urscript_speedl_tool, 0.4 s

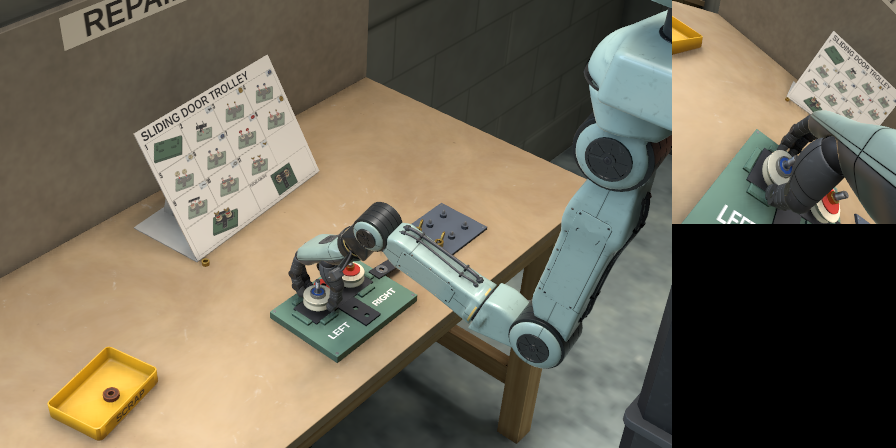R -20 1337 1479, -1 100 1, -74 -2 67, 50, tips 21 20 149, 31 90 150, 8 90 149, -14 52 68. Base. Camera 1390, 1 62 79, 100 -1 0

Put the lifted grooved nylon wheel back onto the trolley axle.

speedl(in_tool([0.005, 0.005, 0.000, 0.00, 0.00, 0.00]), a=5)
rq_move(177)
set_thumb([-0.005, -0.002, 0.000])
set_index([0.000, 0.000, 0.000])
set_middle([0.000, 0.000, 0.000])
set_ring([0.000, 0.000, 0.000])
set_base([0.000, 0.000, 0.000])
